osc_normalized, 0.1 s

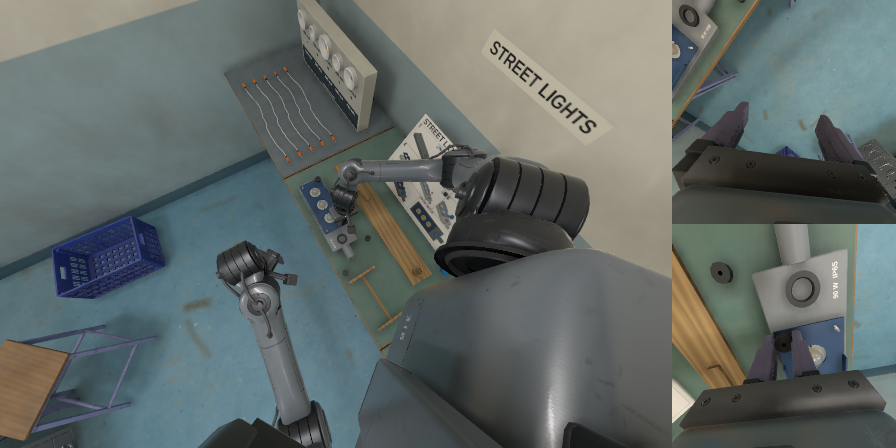R 302 -366 857, 0 0 -100, 63 78 0, 24. L 388 -53 1056, 0 0 -100, 0 100 0, 94. Base. Camera 183 -50 1725, 15 -31 -94, -91 -42 0

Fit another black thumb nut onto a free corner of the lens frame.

[0.005, 0.001, 0.000, 0.000, 0.000, 0.000, 0.17, 0.000, 0.000, 0.000, 0.000, 0.000, 0.000, -1.00, 0.000, 0.000, 0.000]
